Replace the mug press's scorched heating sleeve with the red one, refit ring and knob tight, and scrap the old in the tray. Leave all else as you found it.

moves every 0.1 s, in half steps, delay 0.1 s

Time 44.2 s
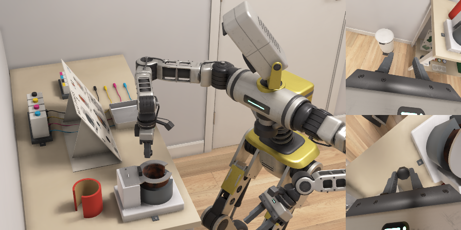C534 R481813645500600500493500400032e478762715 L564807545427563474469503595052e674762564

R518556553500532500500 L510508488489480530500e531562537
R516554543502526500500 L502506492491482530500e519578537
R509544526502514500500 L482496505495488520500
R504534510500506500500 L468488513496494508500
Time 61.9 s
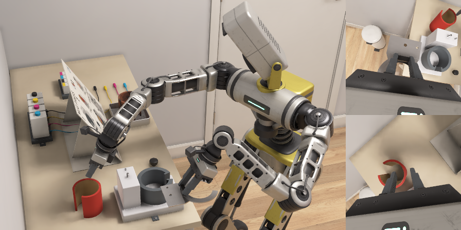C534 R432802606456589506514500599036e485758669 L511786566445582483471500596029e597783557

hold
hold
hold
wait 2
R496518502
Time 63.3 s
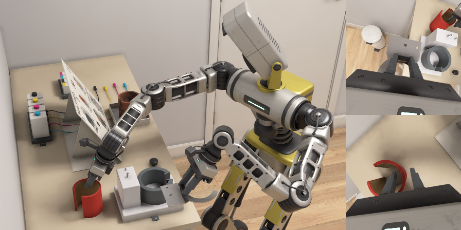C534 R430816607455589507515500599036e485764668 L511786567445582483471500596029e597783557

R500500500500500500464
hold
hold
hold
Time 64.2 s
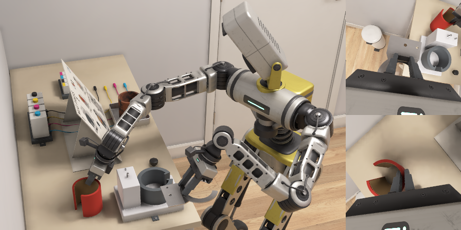C534 R430813606455589507514499599009e485764668 L511786566445582483471500596029e597783557

R510408498498484500500
R516404495500474500500
R520402491500466502500
R524402491498462502500
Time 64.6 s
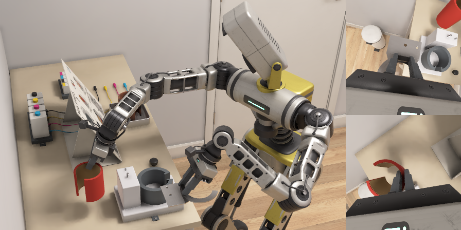C534 R432794606455589500500499600009e484755671 L511786567445582483471500596029e597783557

R524404493498462500500
R524406491500462500500
R524408489500462500500
R526420491498462500500
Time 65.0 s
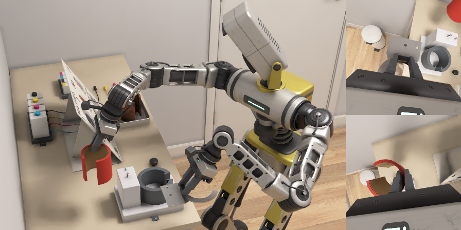C534 R437773604456589487472500596009e483747676 L511786567445582483471500596029e597783557

R524434493498462500500
R524452491498462500500
R526464491498464500500
R526476493500464500500
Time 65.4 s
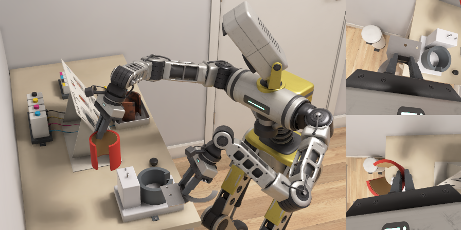C534 R443761602461589474446501584009e484741679 L511786567445582483471500596029e597783557

R526482493500462500500
R526488491498462498500
R526496493498462498500
R526502495498462498500
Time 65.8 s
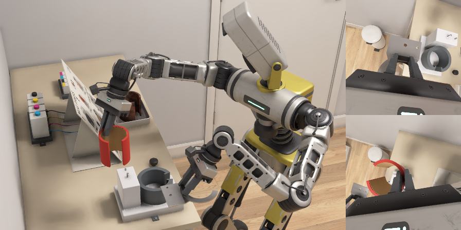C534 R448758600470589464425501566009e483741682 L511786566445582483471500596029e597783557

R528504493498462498500
R528506493500462498500
R528510493500462498500
R528514495498462498500
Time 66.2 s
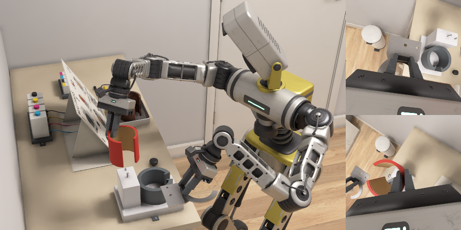C534 R454759599482589457409502542009e482743684 L511786567445582483471500596029e597783557

R528516495498464498500
R528518497500464498500
R528518497500462496500
R528520497498462496500
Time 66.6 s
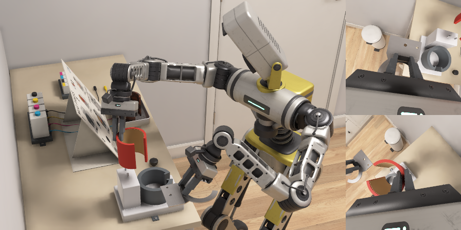C534 R460763598496589454401503515009e481747685 L511786567445582483471500596029e597783557

R528522497498462498500
R528524497500462498500
R528524497500462498500
R528524495500462496500
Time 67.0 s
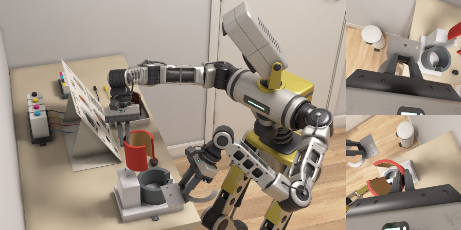C534 R466768597510588454401505487009e480751685 L511786567445582483471500596029e597783557

R528522497500462496500
R528522499498462498500
R528524499498462498500
R528524499500462498500
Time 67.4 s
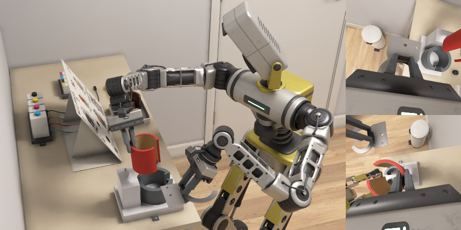C534 R472773597524587458409506459009e480754682 L511786567445582483471500596029e597783557

R528522499500464498500
R528524499500464498500
R526524501500462498500
R524526501500464498500
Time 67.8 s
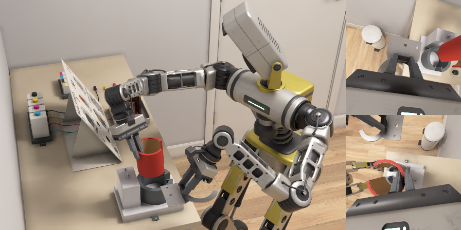C534 R477778596536587466424507436009e481757678 L511786567445582483471500596029e597783557

R522530499500468498500
R514538500500480498500
R508538500500490498500
R502526502
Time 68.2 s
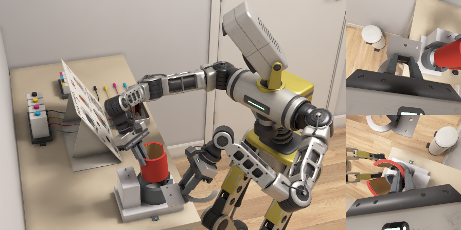C534 R482786596543587474438507422009e482760675 L511786566445582483471500596029e597783557

R500508502
hold
R500500500
hold
hold
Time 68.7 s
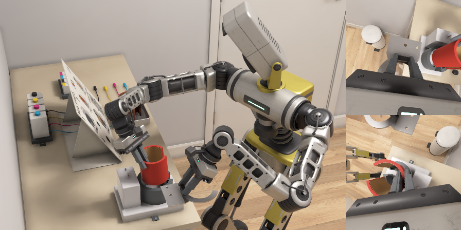C534 R482788596543586474438507422009e482762675 L511786567445582483471500596029e597783557

hold
R502504502500498502500
R504512504
R502514502
R500510500500500500500
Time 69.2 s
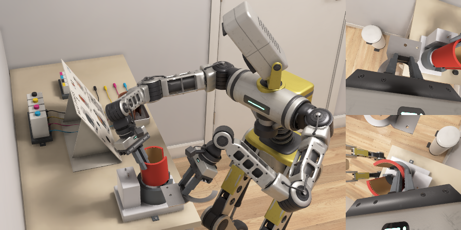C534 R482790597542587474439506421009e482763676 L511786566445582483471500596029e597783557

R496504498498500502500
R492502498
R496502500498500506500
R504504502498500510500
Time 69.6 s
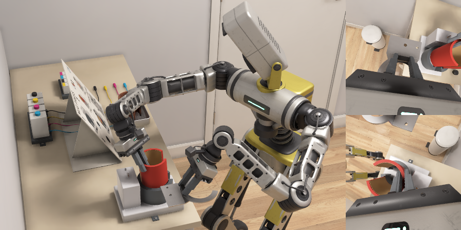C534 R481791596542587473439505421009e482764676 L511786567445582483471500596029e597783557

R506506504496500512500
R506508504498500510500
R504506502
R502504500500500502500
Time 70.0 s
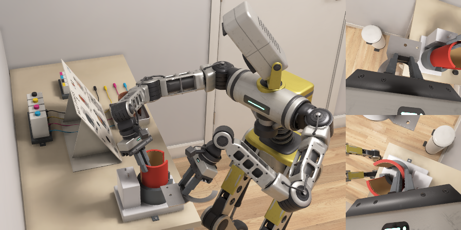C534 R483792597535589472439499421009e481764679 L511786567445582483471500596029e597783557

hold
R500498502
hold
hold
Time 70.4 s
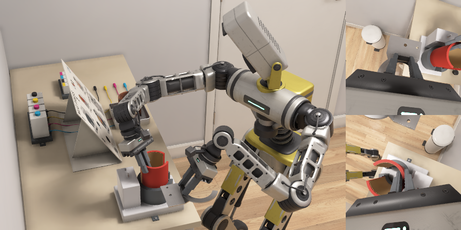C534 R483793597534589472439499421009e481765679 L511786567445582483471500596029e597783557

R500514500
R500530500
R500540500
R500540502
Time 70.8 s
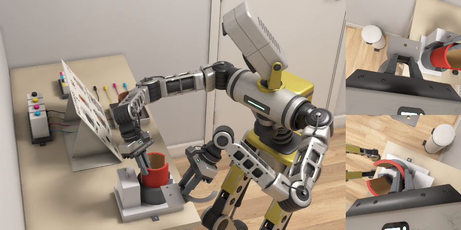C534 R483796597534590472439499421009e480766680 L511786567445582483471500596029e597783557

R502540502
R502536500
R500528500
R500518500
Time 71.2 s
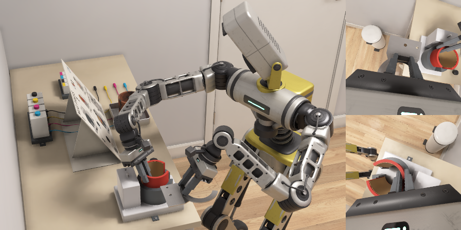C534 R483805597535589472439499421009e480770681 L511786567445582483471500596029e597783557

R500508500
hold
hold
R500502500500500500517
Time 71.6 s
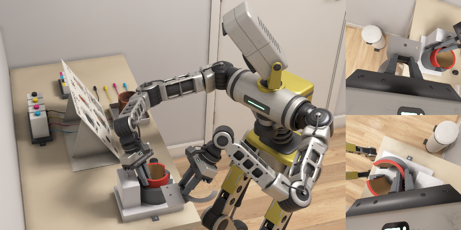C534 R483807597535589472439499421009e481772681 L511786567445582483471500596029e597783557

hold
hold
hold
R500488500
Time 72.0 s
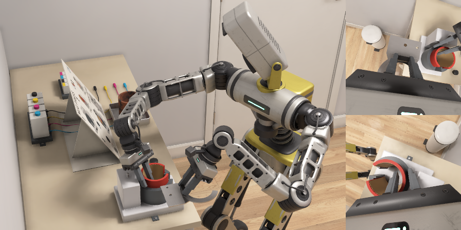C534 R483807597535589472439499421026e481772681 L511786567445582483471500596029e597783557

R500468500
R502448510500496502500
R503438528500488506500
R502442548500480510500
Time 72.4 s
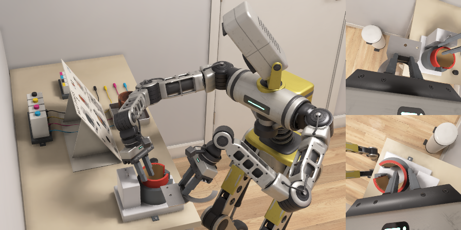C534 R483800598534590473441498420026e480769681 L511786566445582483471500596029e597783557

R504458564502472512500e489474542
R504472572502468512500
R505480574502466514500
R505488574502466514530
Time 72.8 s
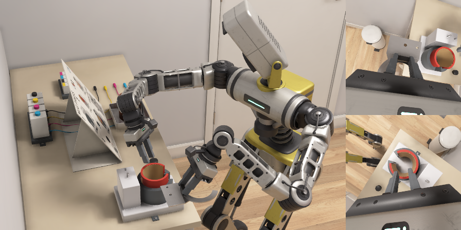C534 R484791612531593480458494409026e478763689 L511786567445582483471500596029e597783557

R504496572502466514500
R502508568502466514500 L490498510
R502520564502466514500 L475500525
R502534560502466514500 L454502546
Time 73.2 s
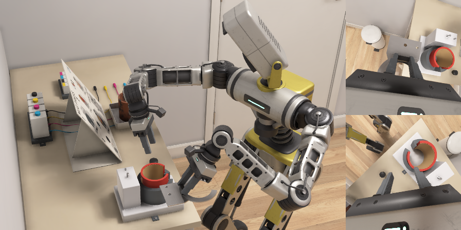C534 R485791627524596488483492402056e477763700 L510786568445582484471500596029e596783557

R502544556502468514500 L434502564
R502554554502468514500 L423502577
R500558552502466514500 L421504581
R500560550502466514500 L421502579e426488561
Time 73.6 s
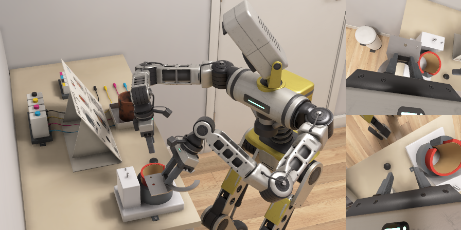C534 R485801639516599494509493401056e477766710 L496787582446582483471500596029e583780564

R502560550502466514500e510514548 L421502579
R502560550502468514500e512510550 L425506575
R500558550502468514500e512504548 L434506566
R500552544502472512500e511506542 L454518548
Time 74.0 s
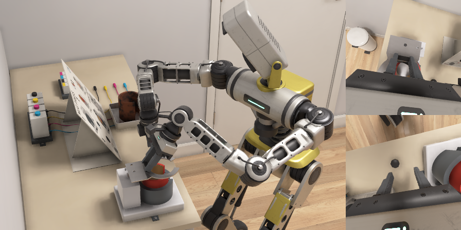C534 R485814650506600499533497406056e479769720 L479788598446582483471500596029e569776578

R499536530500480510500e511510530 L477528523
R503520518500488506500e507502518 L494526504
R502512508500494502500e504502508 L500516500
Re502504502 L500506500
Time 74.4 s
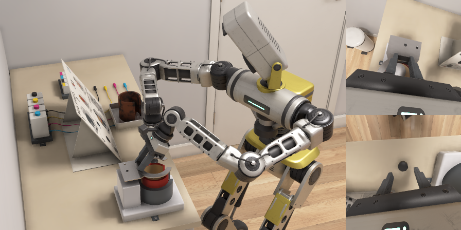C534 R485822655500600500546500411056e481770727 L475793603445582483471500596029e564777584

hold
hold
hold
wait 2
R500516500 L500504500
